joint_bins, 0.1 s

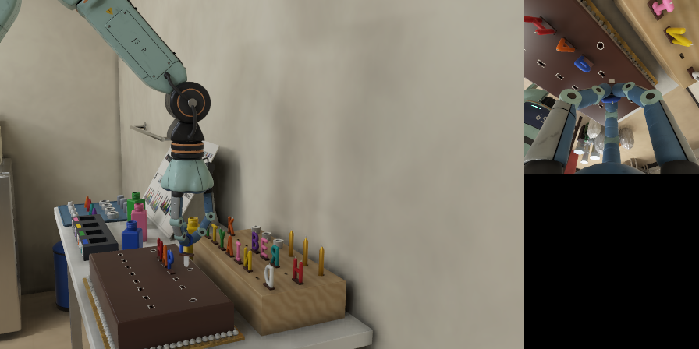R joints 5 20 113 1 42 68, 439 -41 153, -1 0 -100, 27 -96 -1, 5, tips 0 -10 146, 8 5 146, -11 6 147. Torso joints 315. Base. Camera 175 -924 433, 42 89 -17, 91 -42 2

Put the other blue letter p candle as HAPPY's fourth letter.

127 127 131 127 125 171 0 128 128 128 128 128 128 128 128 128 128 128 128 128
